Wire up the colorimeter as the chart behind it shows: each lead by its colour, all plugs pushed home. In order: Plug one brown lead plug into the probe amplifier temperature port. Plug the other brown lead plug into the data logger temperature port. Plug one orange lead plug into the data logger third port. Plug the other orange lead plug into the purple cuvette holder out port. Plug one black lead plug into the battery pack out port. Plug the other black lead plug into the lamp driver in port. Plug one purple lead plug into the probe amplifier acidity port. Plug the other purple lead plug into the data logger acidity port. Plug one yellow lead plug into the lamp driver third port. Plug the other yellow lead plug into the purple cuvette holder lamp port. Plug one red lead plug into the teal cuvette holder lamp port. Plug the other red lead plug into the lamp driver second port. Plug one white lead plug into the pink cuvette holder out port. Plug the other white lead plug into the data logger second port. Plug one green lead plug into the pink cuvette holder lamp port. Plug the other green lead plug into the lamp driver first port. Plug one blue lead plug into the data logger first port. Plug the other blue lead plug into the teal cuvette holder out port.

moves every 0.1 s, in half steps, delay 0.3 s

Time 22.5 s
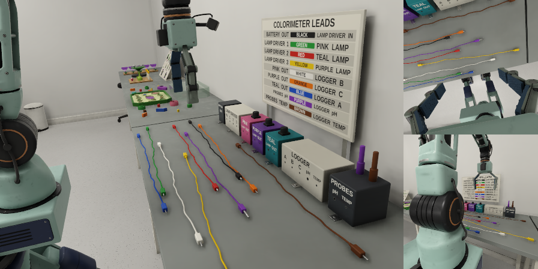C519 R487542443499600500530501405138e403462417

hold
B501501500
B502505500
B505511500
B508516500
B510521500
B512525500
B514529500
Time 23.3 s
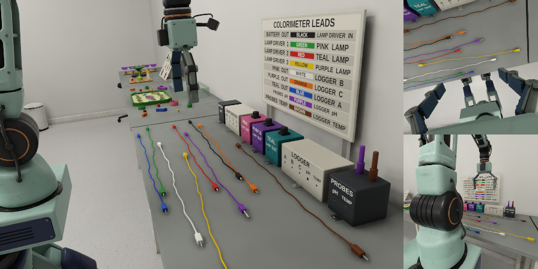C519 R487542444499600501530501405138e403462420

B515531500
B516534500
B516535500
B517536500
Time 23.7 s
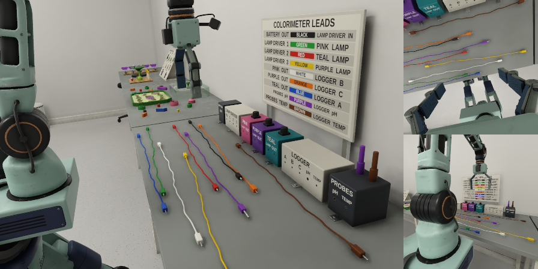C519 R489542457499600501530501405138e405462431

B517536499
B517536499
B516533500
B515531500
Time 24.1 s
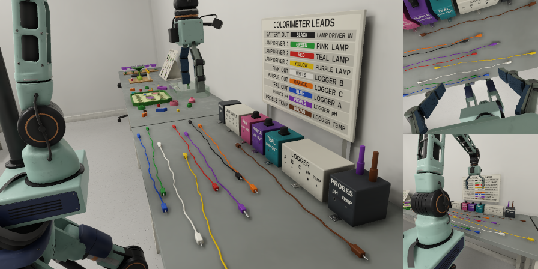C519 R491542473499600500530501405138e407462448

B513528500
B512525500
B510520500
B507515500
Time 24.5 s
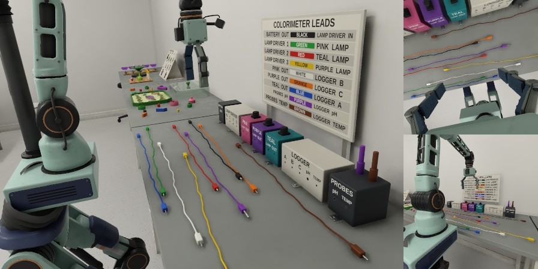C519 R493542490499600500530501405138e410462465

B505511500
hold
hold
hold
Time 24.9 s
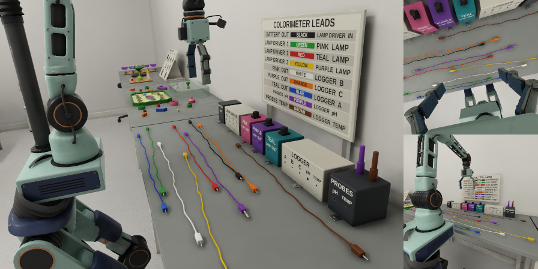C519 R495542500499600500530500405138e411462475

hold
hold
hold
R503506491501502498460
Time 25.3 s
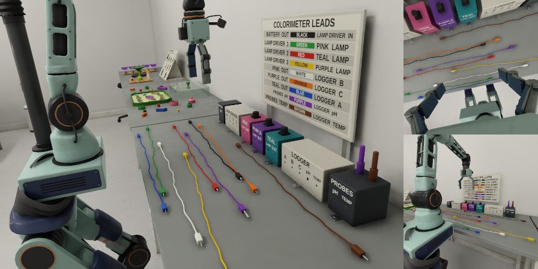C519 R495542501499600500530501405138e411462476

R511512480501506496460
R520522463502512493460
R528534446503516489460
R534542432504520484460
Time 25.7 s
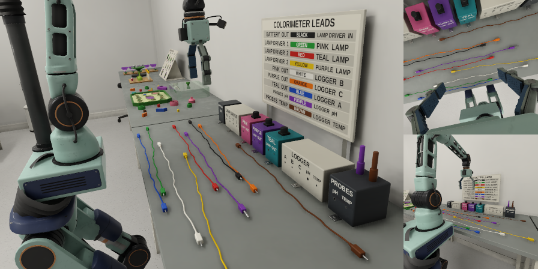C519 R496543500501600501529501404132e411462476

R538546424503522482460
R541550419501522481460
R541548419499522482460
R541548421499524482500
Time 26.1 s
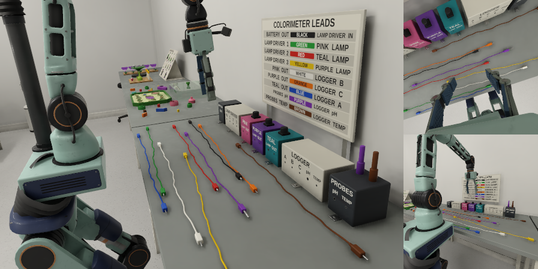C519 R501549489508600502518501402085e410461474

R543550419499524482500
R541548421499524482500
R541548419498524480500
R543550419496524480500
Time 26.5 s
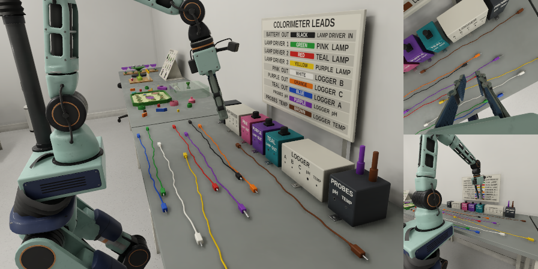C519 R510560472522598500501500400030e412462473

R543550419494524481500
R541548421495524483500
R539546422495524483500
R537544429495520483500
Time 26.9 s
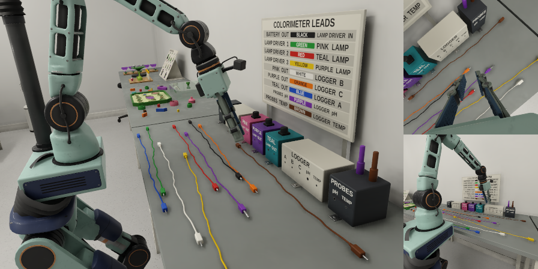C519 R521572452536593493480500402030e420463473

R532538438494518485500
R522526456495514491500
R515514475496508495500
R507506490
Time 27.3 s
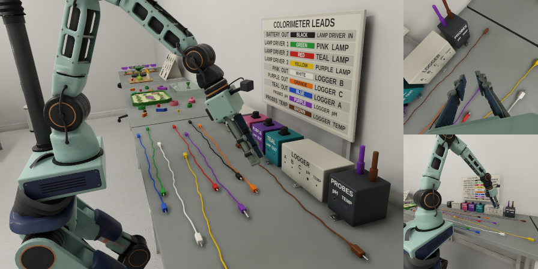C519 R528581437544589485466500406030e431467471

R502502499499500498500
hold
hold
hold
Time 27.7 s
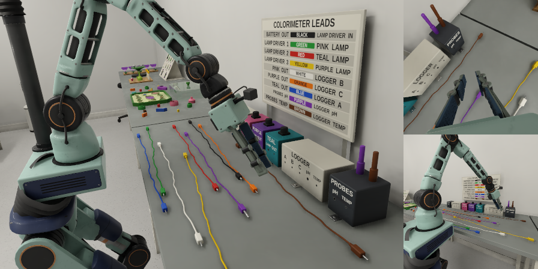C519 R532585430547586479460500409030e436469471

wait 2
R507502494500504500500
R514506485500510500500
R527510471500518500500
R537514456500524500500
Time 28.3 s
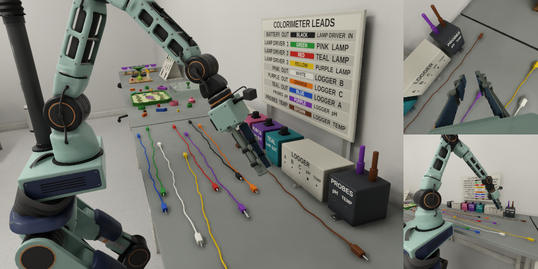C519 R532585430547586479459500409030e436469471

R547518447500530500500
R551522441500534500500
R553522439499536498500
R554522436499536498500
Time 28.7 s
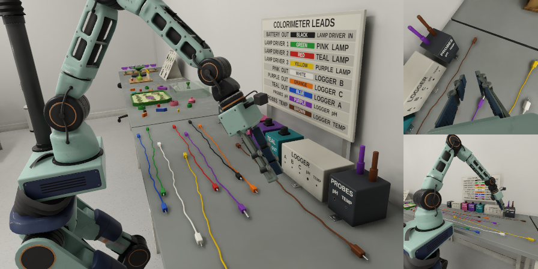C519 R537587424544586474449500414030e444473474

R555520438500536500500
R555520438498536501500
R553522439498534499500
R552522443499532498500
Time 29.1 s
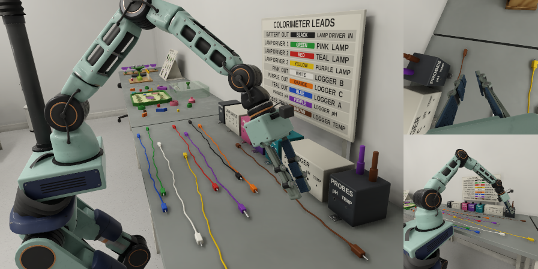C519 R549592411535586464428500431030e461486477

R550522450499530498500
R547526461499524498500
R543528477499516498500
R541528484498512499500
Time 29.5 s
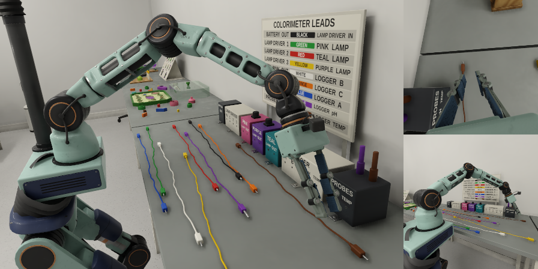C519 R562598396522587455411500455030e476505475

R536528487498508499500
R530526489499506498500
R521516494499504498500
R512510499499504498500
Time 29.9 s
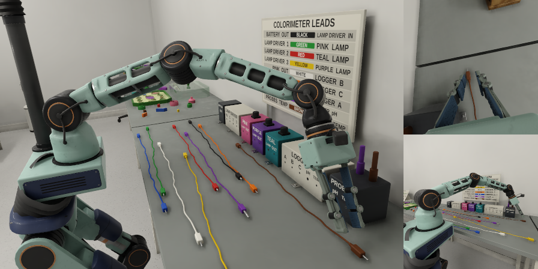C519 R571604391516586452405499467030e484523467

R506504498
hold
hold
hold
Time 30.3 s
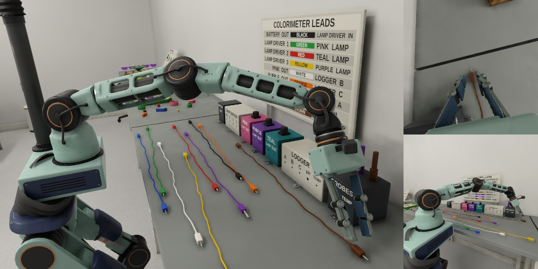C519 R575608390515586451404500471030e486533462

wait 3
R498510501500502500500
R496518501500504500500
R494530502500506500500
R496534501
